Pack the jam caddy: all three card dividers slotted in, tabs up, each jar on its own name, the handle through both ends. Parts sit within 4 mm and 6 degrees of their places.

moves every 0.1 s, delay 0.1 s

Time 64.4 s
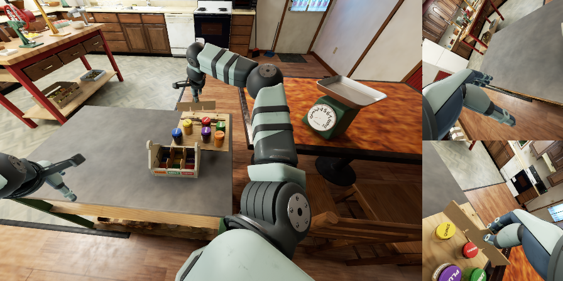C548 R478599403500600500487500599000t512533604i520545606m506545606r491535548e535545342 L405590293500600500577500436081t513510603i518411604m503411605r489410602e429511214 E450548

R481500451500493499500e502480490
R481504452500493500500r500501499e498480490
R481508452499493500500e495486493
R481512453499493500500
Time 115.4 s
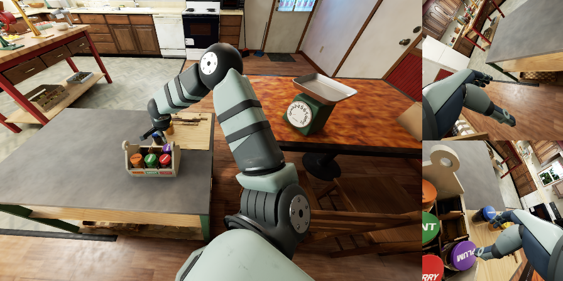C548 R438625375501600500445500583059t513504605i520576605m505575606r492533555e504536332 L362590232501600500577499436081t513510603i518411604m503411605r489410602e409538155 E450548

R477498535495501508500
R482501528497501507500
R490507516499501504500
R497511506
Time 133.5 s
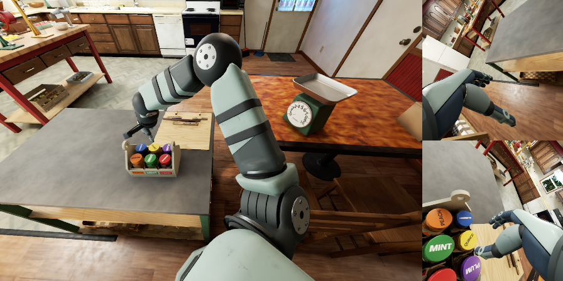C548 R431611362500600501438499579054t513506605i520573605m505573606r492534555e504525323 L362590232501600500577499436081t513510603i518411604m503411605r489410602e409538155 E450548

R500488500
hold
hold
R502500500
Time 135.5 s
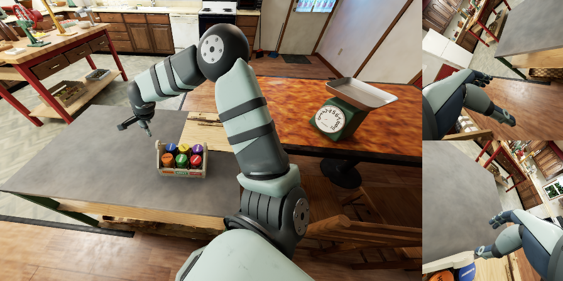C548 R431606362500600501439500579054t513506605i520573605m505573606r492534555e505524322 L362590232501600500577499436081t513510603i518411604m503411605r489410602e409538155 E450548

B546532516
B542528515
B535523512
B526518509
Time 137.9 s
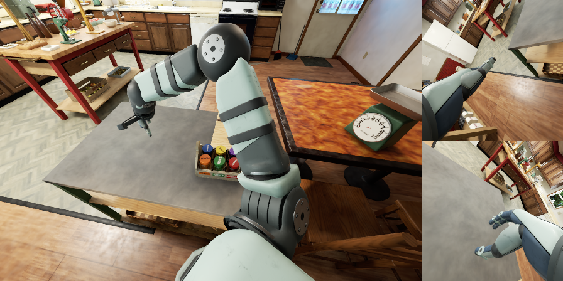C548 R431606362500600501439500579054t513506605i520573605m505573606r492534555e505523322 L362590232501600500577499436026t554417564i522382585m503375590r486381585e409538155 E450548

R503500500i500499500m500498500 Lt493496500
R509502504500502500500t500504500i500495500m500495500
R516505509500503500500t500507500i500492500m500491500
R527508516500505500500t500510500i500489500m500489500 Lt499499499
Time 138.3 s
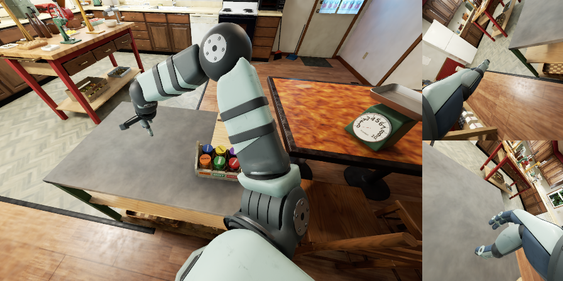C548 R434607364500600501441500580047t513509605i520569605m505568606r492534555e507524323 L362590232501600500577499436024t547413564i522382585m503371585r485378582e409538155 E450548

R536511522500508500500t500510500i500489500m500488500
R541513524500509500500t500510500m500494500
R543514525500509500500t500506500i500495500m500495500
R543514525500509500500t500504500i500496500
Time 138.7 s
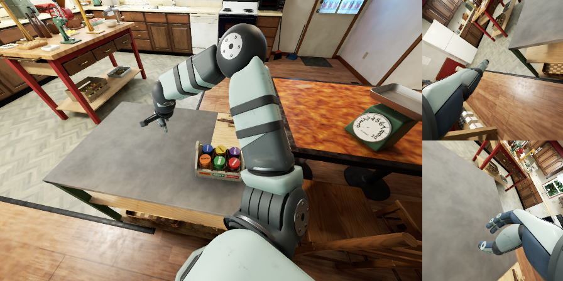C548 R451613374500600501451500587026t513520605i520558605m505558606r492534555e516525328 L362590232501600500577499436024t546413563i522382585m503371585r485378582e409538155 E450548

R543514525500509500500t500502499m500497499
R543514525500509500500t500510498i499494499m500494498r500500499
R543514526500510500500t500502499i499499499m500499499r500500501
R543514526500510500500i500501500m500501500
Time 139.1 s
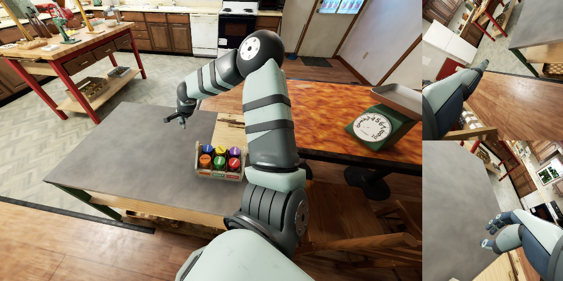C548 R469619386500600500464500593015t513526604i520553605m505553604r492534555e526529332 L362590232501600500577499436024t546413563i522382585m503371585r485378582e409538155 E450548

R542513525500509500500t500497501r500500501e523514511
R542513525500509500500e522515510
R543514525500509500500
R543514525500509500500
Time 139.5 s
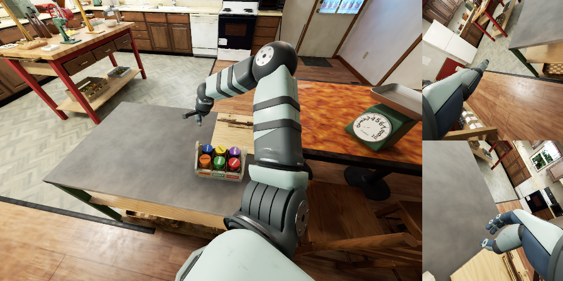C548 R488626397500600500478500598020t513523605i520556605m505555605r492534556e536534336 L362590232501600500577499436024t546413563i522382585m503371585r485378582e409538155 E450548

R542513525501510500500
R542513525501510500500
R542513525500509500500
R542513525500509500500
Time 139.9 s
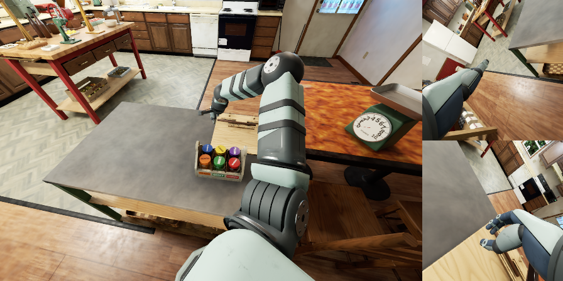C548 R507632409500600500492500600020t513523605i520556605m505555605r492534556e542541339 L362590232501600500577499436024t546413563i522382585m503371585r485378582e409538155 E450548

R542514525500509500500
R542514525500509500500
R542513524500509500500
R542513524501510500500
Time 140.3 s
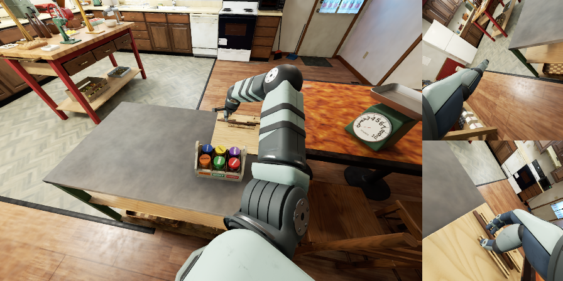C548 R525638420500600499506501600020t513523605i520556605m505555605r492534556e546549342 L362590232501600500577499436024t546413563i522382585m503371585r485378582e409538155 E450548

R542513525501510500500
R538514523501508500500
R531515518501507500500
R519516510
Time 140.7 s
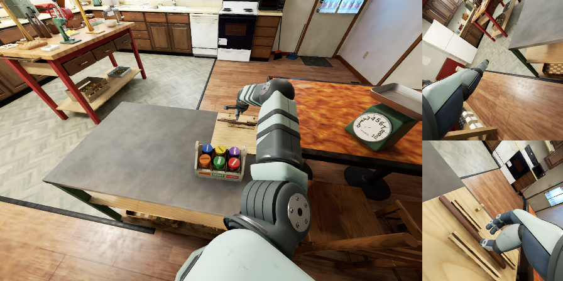C548 R541645430500600500519500598020t513523605i520556605m505555605r492534556e545560345 L362589232501600500577499436024t546413563i522382585m503371585r485378582e409538155 E450548

R507514503500501500500
R501508500
hold
hold
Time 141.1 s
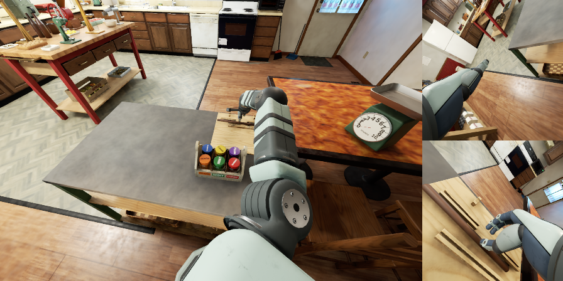C548 R543649432500600500520500598020t513523605i520556605m505555605r492534556e544564346 L362590232501600500577499436024t546413563i522382585m503371585r485378582e409538155 E450548

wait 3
R499498498
R499498497
hold
hold
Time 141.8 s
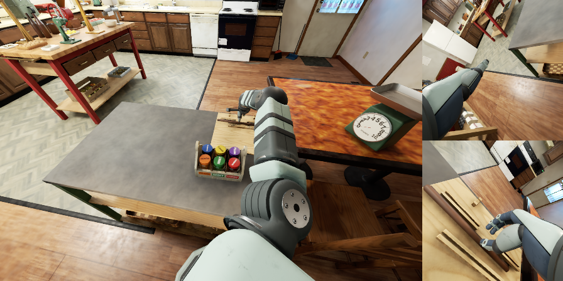C548 R543649431500600500520500598020t513523605i520556605m505555605r492534556e544563346 L362589232501600500577499436024t546413563i522382585m503371585r485378582e409538155 E450548

R500499499
hold
R499500497500501500500
R499501495
R499501494
R500502496
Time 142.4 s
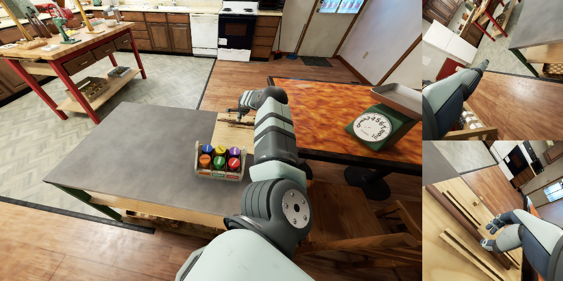C548 R542650430500600500521500598020t513523605i520556605m505555605r492534556e544563346 L362590232501600500577499436024t546413563i522382585m503371585r485378582e409538155 E450548

R500503498
R500503499
R500503499
R500503499
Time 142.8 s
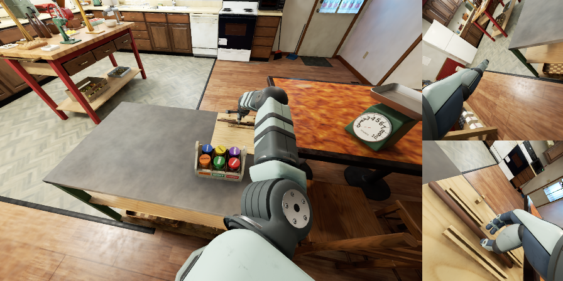C548 R542651430500600500521500598020t513523605i520556605m505555605r492534556e544564346 L362589232501600500577499436024t546413563i522382585m503371585r485378582e409538155 E450548

R500503499
R500503499
R501503498
R501502498
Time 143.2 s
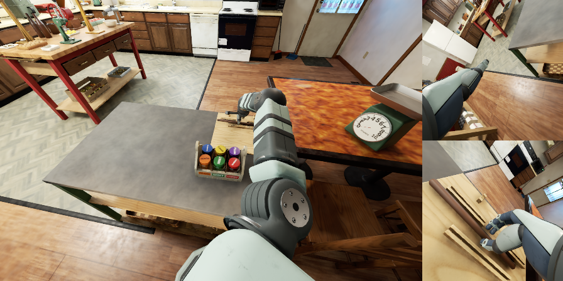C548 R542653430500600500521500598020t513523605i520556605m505555605r492534556e544565347 L362590232501600500577499436024t546413563i522382585m503371585r485378582e409538155 E450548

R500502499
R500502499
R500499499
R501499499500500500500
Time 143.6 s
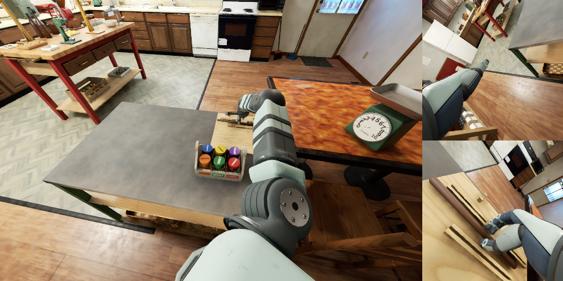C548 R542654430500600500521500598020t513523605i520556605m505555605r492534556e543566347 L362590232501600500577499436024t546413563i522382585m503371585r485378582e409538155 E450548

hold
hold
hold
hold
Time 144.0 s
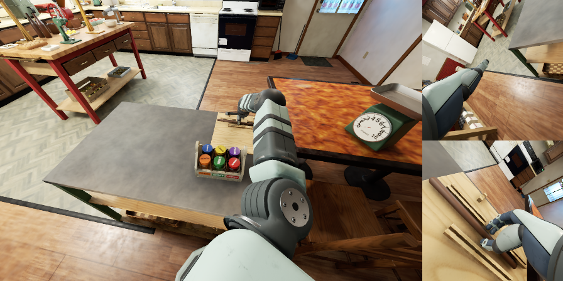C548 R542654430500600500521500598020t513523605i520556605m505555605r492534556e544566347 L362590232501600500577499436024t546413563i522382585m503371585r485378582e409538155 E450548

Rt500503500i500498500m500499500
R500499498t500506500i500495500m500496500
hold
R500499499t500506500i500495500m500496500
